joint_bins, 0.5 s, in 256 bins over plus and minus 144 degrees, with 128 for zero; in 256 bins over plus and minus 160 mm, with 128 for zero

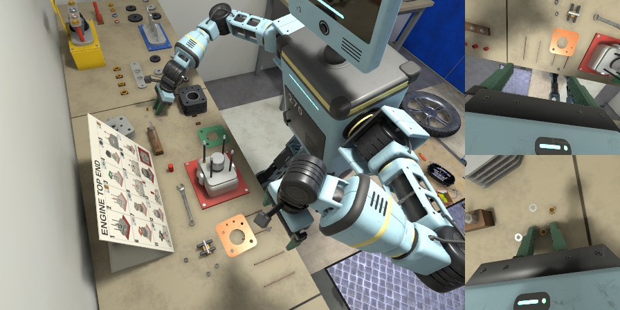R joints 94 68 -98 99 -119 47 44, 544 -417 15, 47 1 -88, 0 -100 -1, 30. L joints 134 66 -94 116 -72 102 -128, 397 330 289, 0 0 -100, 0 -100 0, 110. Torso joints 465. Base. Camera 653 505 920, -30 -51 -81, -91 39 8

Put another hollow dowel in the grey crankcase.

128 128 128 128 128 128 128 70 128 128 128 128 128 128 128 255 128 128 128 128
